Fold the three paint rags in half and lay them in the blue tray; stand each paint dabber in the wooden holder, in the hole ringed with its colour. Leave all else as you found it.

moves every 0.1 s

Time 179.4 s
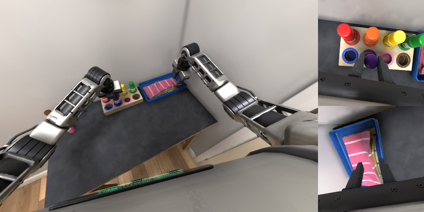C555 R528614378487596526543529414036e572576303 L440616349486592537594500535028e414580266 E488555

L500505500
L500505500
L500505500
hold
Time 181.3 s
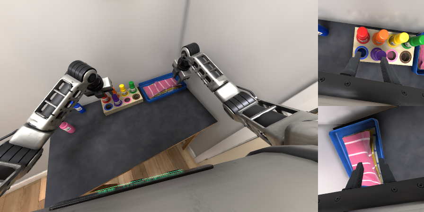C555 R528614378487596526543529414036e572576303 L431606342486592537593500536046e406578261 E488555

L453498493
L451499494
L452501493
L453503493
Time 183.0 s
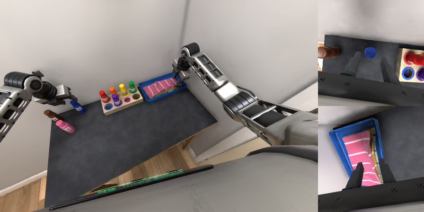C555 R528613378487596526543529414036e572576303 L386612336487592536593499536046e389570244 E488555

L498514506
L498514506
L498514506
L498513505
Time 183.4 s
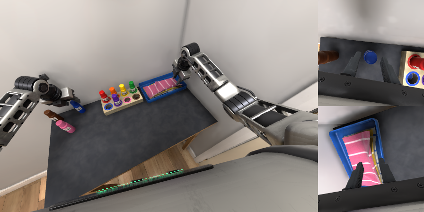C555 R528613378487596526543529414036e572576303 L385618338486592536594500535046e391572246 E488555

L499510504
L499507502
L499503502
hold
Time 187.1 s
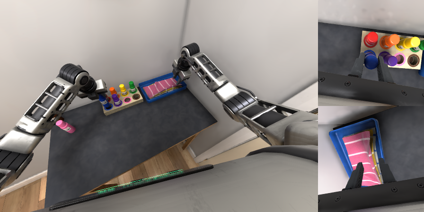C555 R528614378487596526543529414036e571576303 L426610342486592537594500535029e404578259 E488555

L502507500
hold
hold
hold
L499501500
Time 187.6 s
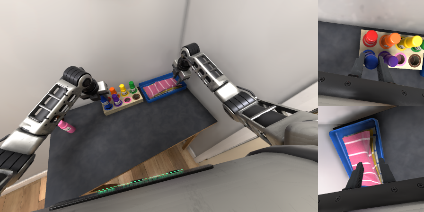C555 R528614378487596526543529414036e572576303 L427611342487592537594500535029e404578259 E488555

L499502501
L500504501
L501505500
L500506500
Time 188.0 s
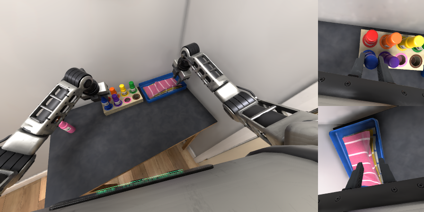C555 R528614378487596526543529414036e572576303 L426613343487592537594500535029e404579258 E488555

L500506500
L500505499
L500505499
L500505500
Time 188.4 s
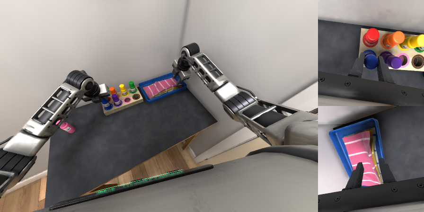C555 R528614378487596526543529414036e572576303 L426616342487592537594500535029e405579258 E488555

L500505500
L500505500
L500505500
L500505500
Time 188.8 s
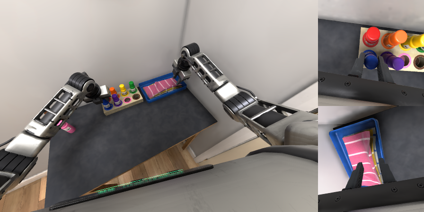C555 R528614378487596526543529414036e572576303 L426618343487592537594500535029e405580257 E488555

L500505500
L500504500
L500502500
hold
hold
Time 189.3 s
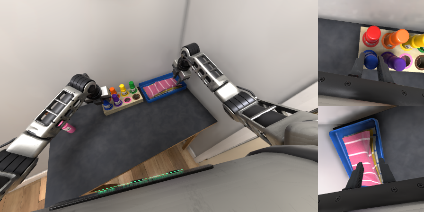C555 R528614378487596526543529414036e572576303 L426619343487592537594500535029e405580257 E488555

L500501500500500500517
hold
L500500500
hold
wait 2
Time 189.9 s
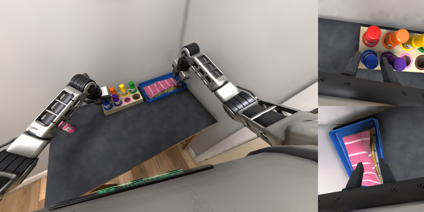C555 R528614378487596526543529414036e572576303 L426619343487592537594500535046e405580257 E488555

L500497499
L501491496
L501481491
L498470485499499500500
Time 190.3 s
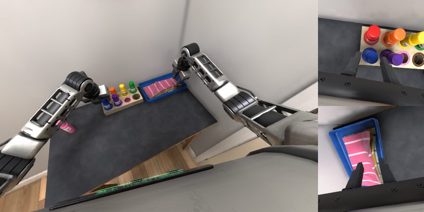C555 R528614378487596526543529414036e572576303 L427615341487592537594500535046e404580256 E488555

L490471479
L479481475
L470492472e473489470
L464496471
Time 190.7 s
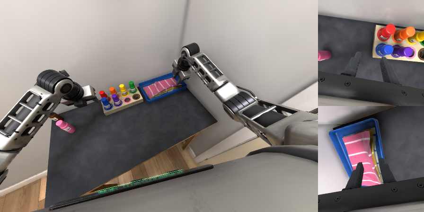C555 R528614378487596526543529414036e572576303 L417606329486592536593500536046e395576248 E488555

L462498471
L462500471
L462502471
L463503472
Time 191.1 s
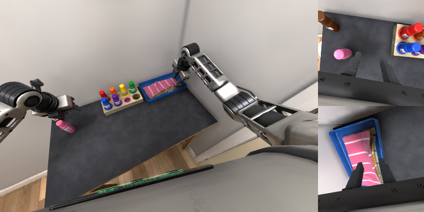C555 R528614378487596526543529414036e572576303 L400606316486592536593500536046e385568231 E488555

L464506472
L465508473
L471507478500500501500
L480505485
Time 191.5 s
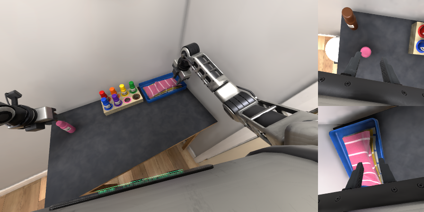C555 R528614378487596526543529414036e572576303 L387609305486592536594500535046e378555216 E488555

L490503492
L496501497
L499500499500500500500
hold
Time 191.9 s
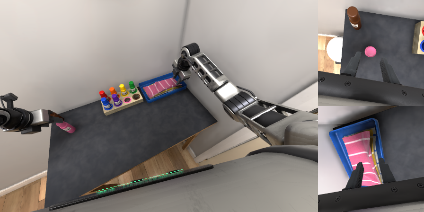C555 R528614378487596526543529414036e572576303 L385610304486592536594500535046e377551214 E488555

L500500500
L500501501
L499504501
L498507502
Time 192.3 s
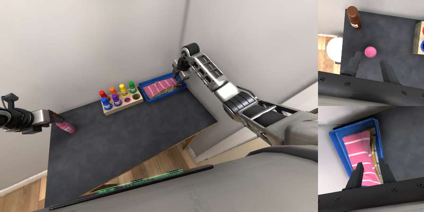C555 R528614378487596526543529414036e572576303 L385611304486592536594500535046e378552214 E488555

L498511504
L498514505
L498515506
L498514506500501500500
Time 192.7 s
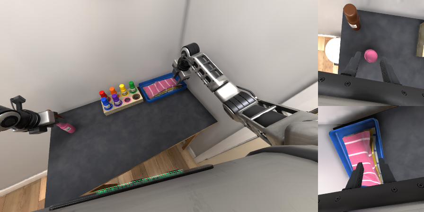C555 R528614378487596526543529414036e572576303 L384617307486592536594500535046e379557216 E488555

L498514505
L498512505
L499508503
L499504502
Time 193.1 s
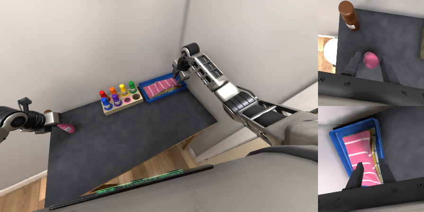C555 R528614378487596526543529414036e572576303 L383621308486592536594500535046e381561217 E488555

hold
hold
L500500500500500500495
hold
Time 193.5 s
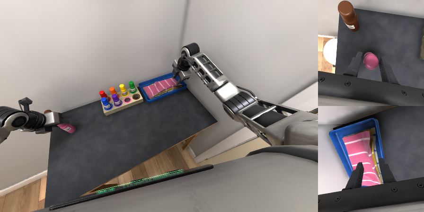C555 R528614378487596526543529414036e572576303 L383621309486592536594500535041e381561218 E488555

L500500499500500500495
hold
L500500500500500500495
hold
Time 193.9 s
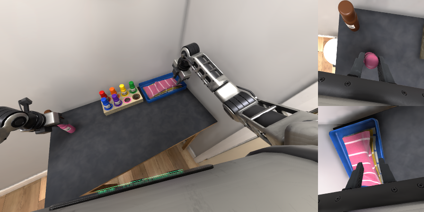C555 R528614378487596526543529414036e572576303 L383621308486592536594500535031e381561217 E488555

L500500500500500500495
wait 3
L500500500500500500495
hold
hold
L501494500
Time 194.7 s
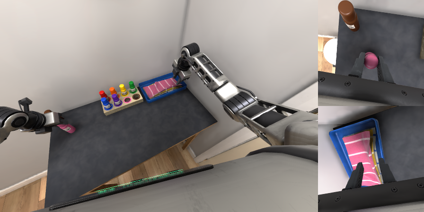C555 R528614378487596526543529414036e572576303 L383621308486592536594500535028e381561217 E488555

L502487500
L505481501501499500500
L510478503
L521479507
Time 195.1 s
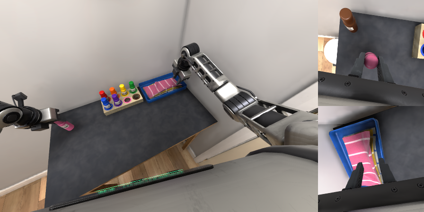C555 R528614378487596526543529414036e572576303 L387613309486592537593500536028e380559218 E488555

L531483511
L536488513
L536491514
L535494515
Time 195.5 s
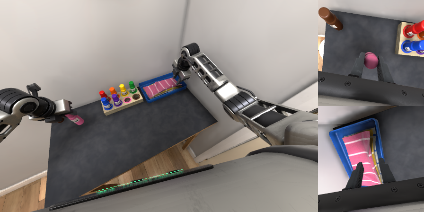C555 R528614378487596526543529414036e572576303 L402608315486592537593500535028e384566226 E488555

L534496515
L534497514
L534497514
L534497515
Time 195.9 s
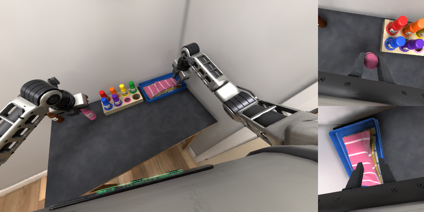C555 R528614378487596526543529414036e572576303 L416606321486592537594500535028e390574238 E488555

L534498516500500499500
L534499516
L533499517
L533499517
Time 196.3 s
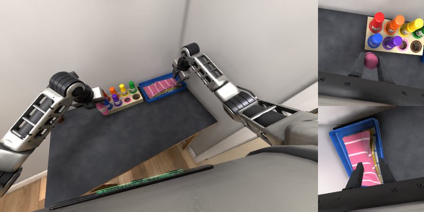C555 R528614378487596526543529414036e572576303 L431606329486592537593500536028e400579250 E488555

L532499517
L532499517
L532499518
L532500520
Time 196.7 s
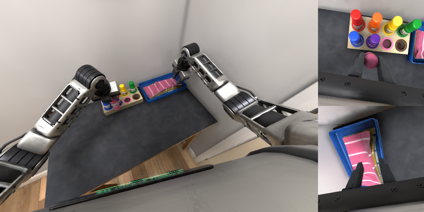C555 R528614378487596526543529414036e572576303 L445606336486592537593500536028e410581261 E488555

L530500522e523496525
L524501526
L516502530
L505505531
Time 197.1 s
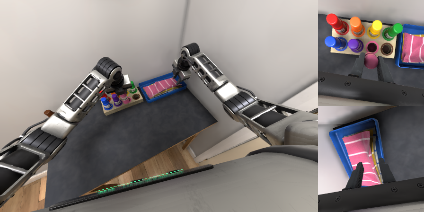C555 R528614378487596526543529414036e572576303 L454606348486592537593500536028e420579272 E488555

L497509529
L495511519
L497511509
L498507503
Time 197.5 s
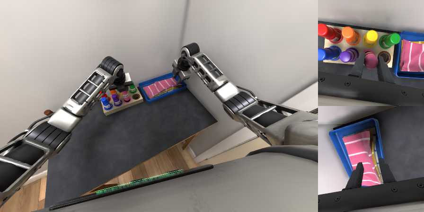C555 R528614378487596526543529414036e572576303 L452610355487592537594499535028e423577275 E488555

L499503500
hold
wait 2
L499502499
L499504499
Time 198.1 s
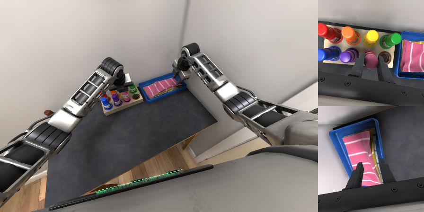C555 R528614378487596526543529414036e572576303 L452612355487592537594499535028e423577275 E488555

L499505500
L500505500
L500505500
L500505500
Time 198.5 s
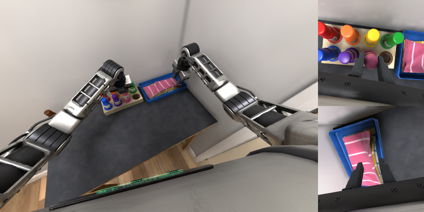C555 R528614378487596526543529414036e572576303 L452614355487592537594499535028e423578274 E488555

L500505500
L500505500
L500505500
L500505500
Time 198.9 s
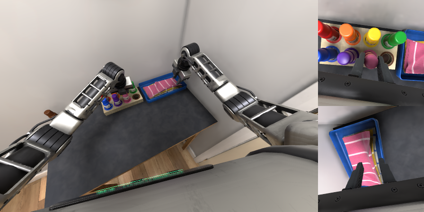C555 R528614378487596526543529414036e572576303 L452616355487592537593499535028e423579274 E488555

L501505500
L501506499
L500506499
L499505500
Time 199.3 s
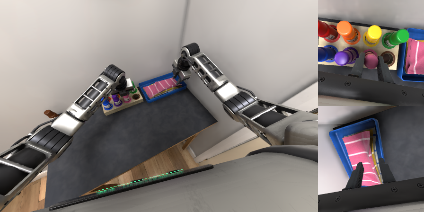C555 R528614378487596526543529414036e572576303 L452619355487592537594499535028e424579273 E488555

hold
L500501500
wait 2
L500501500500500500518
hold
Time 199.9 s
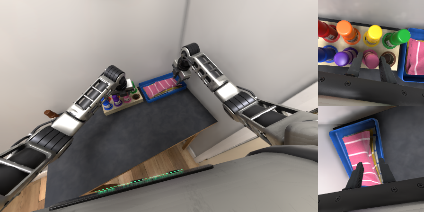C555 R528614378487596526543529414036e572576303 L452619355486592537594500535046e424580273 E488555

hold
hold
hold
hold
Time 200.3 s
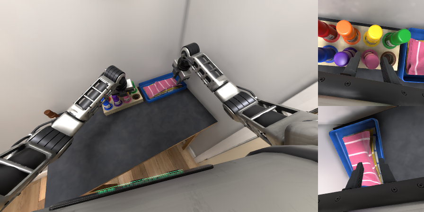C555 R528614378487596526543529414036e572576303 L452619355487592537594499535046e424580273 E488555

L501496498
L502490496
L499482492499500501500
L493473488
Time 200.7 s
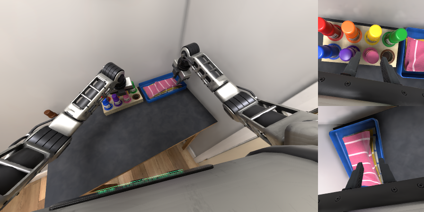C555 R528614378487596526543529414036e572576303 L452614353486592536594500535046e423579273 E488555

L483473484
L471482481e472497486
L462491481
L458496483
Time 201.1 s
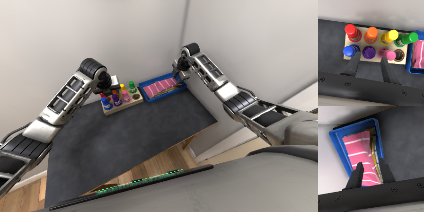C555 R528614378487596526543529414036e572576303 L439606345486592537594500535046e412578267 E488555

L457498484
L455499485
L453499486
L453499486
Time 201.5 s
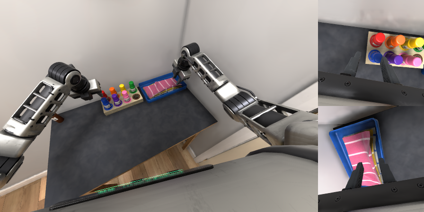C555 R528614378487596526543529414036e572576303 L419606338486592536594500535046e400576256 E488555

L454500486
L455501486
L455501485
L455501485
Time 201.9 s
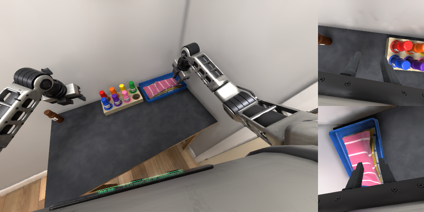C555 R528614378487596526543529414036e572576303 L399606332486592536594500535046e391572245 E488555

L456502485
L456503485e484484477
L456504485
L456504485
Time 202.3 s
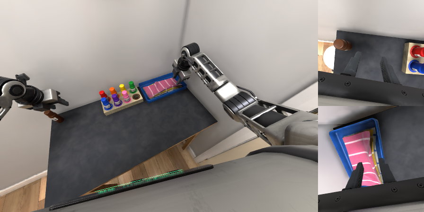C555 R528614378487596526543529414036e572576303 L382607326486592536594500535046e384566235 E488555

L457505485
L458505486
L465505488
L476503492
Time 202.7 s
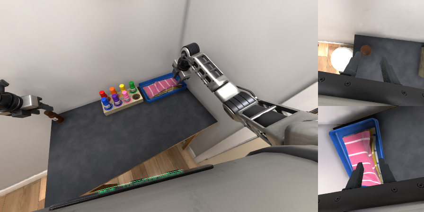C555 R528614378487596526543529414036e572576303 L364609320486592536594500535046e381561228 E488555

L487502495
hold
hold
hold
L500502501
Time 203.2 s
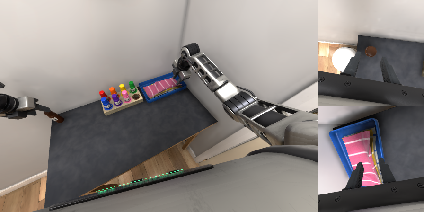C555 R528614378487596526543529414036e572576303 L362610319486592536594500535046e380560227 E488555

L499505503
L498509505500501500500
L498512506
L498514506
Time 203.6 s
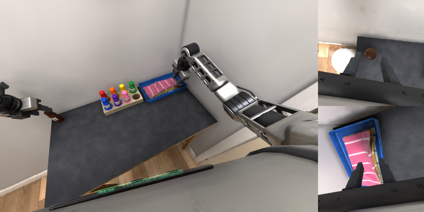C555 R528614378487596526543529414036e572576303 L361613320486592536594500534046e381562229 E488555

L498514506
L498514506
L498513505
L499510504
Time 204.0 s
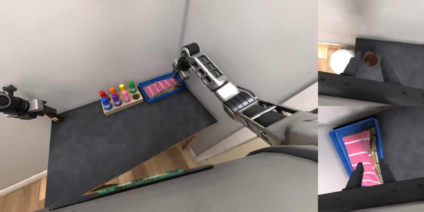C555 R528614378487596526543529414036e572576303 L360619323486592536594500534046e383565233 E488555

L499506503
hold
L500501500
L500500500500500500495
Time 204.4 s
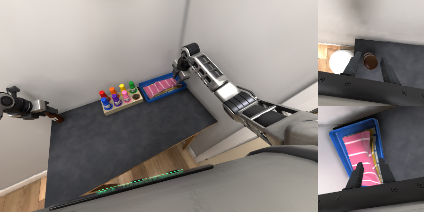C555 R528614378487596526543529414036e572576303 L360621324486592537594500534046e384566233 E488555

hold
L500500500500500500495
hold
L500500500500500500495
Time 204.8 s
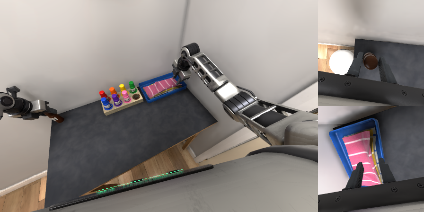C555 R528614378487596526543529414036e572576303 L360621324486592537594500534037e384566234 E488555

hold
L500500500500500500495
hold
L500500500500500500495
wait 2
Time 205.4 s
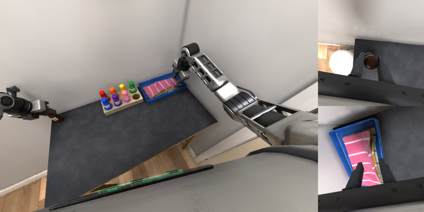C555 R528614378487596526543529414036e572576303 L360621324486592537594500534028e384566234 E488555

hold
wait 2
L500494499
L502487499
L506482499
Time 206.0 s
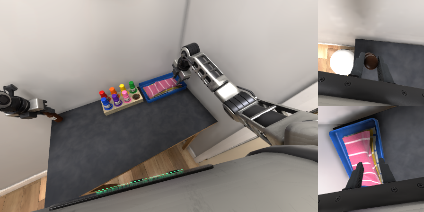C555 R528614378487596526543529414036e572576303 L360618323486592537594500534028e383565233 E488555

L512480500500499499500
L521482499
L530485499
L538489500
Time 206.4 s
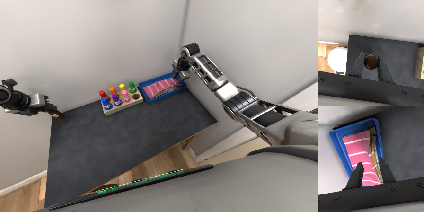C555 R528614378487596526543529414036e572576303 L371610323486592536594500535028e382564231 E488555

L542492500
L542494501
L540495502
L539496502
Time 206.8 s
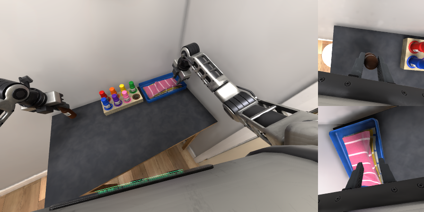C555 R528614378487596526543529414036e572576303 L389608324486592536594500535028e384566233 E488555

L538497501
L537497501
L538498502
L538498502
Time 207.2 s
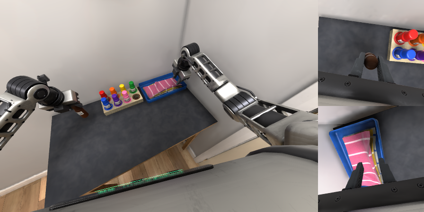C555 R528614378487596526543529414036e572576303 L405607324486592536594500535028e388571237 E488555

L537498503
L537498504
L537498506
L536499508
